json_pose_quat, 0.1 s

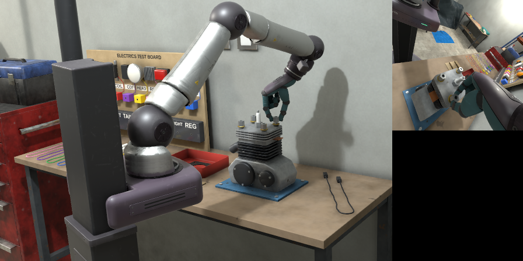R 558 127 1023, 0 0 -100, -74 67 0, 5, tips 15 32 124, 16 59 125, 7 45 63, -10 42 56, -22 42 51. Base. Camera -523 -1169 1451, 50 82 -26, 84 -54 -7
{"arm": {"position": [0.558, 0.127, 1.023], "rotation": [0.000, 0.407, -0.913, 0.001], "gripper": 0.005, "thumb": [0.015, 0.032, 0.124], "index": [0.016, 0.059, 0.125], "middle": [0.007, 0.045, 0.063], "ring": [-0.010, 0.042, 0.056], "little": [-0.022, 0.042, 0.051]}, "base": [0.000, 0.000, 0.000]}

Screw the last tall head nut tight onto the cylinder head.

{"arm": {"position": [0.559, 0.126, 1.023], "rotation": [0.001, 0.114, -0.994, 0.001], "gripper": 0.000, "thumb": [0.016, 0.042, 0.122], "index": [0.018, 0.048, 0.121], "ring": [-0.011, 0.043, 0.055], "little": [-0.021, 0.041, 0.052]}}
